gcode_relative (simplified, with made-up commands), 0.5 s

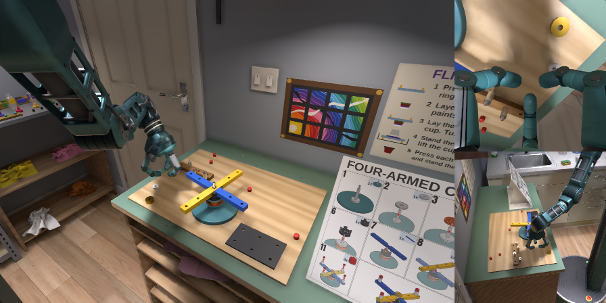R 339 304 74, 1 -1 -100, -37 93 -1, 27, tips 0 -22 136, 19 11 136, -19 11 136. Base. Camera 115 -361 547, 51 70 -50, 80 -59 -1

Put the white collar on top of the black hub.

G91 G1 X-28.3 Y30.5 Z-35.7 A0.3 B-0.1 C2.0 S26.9
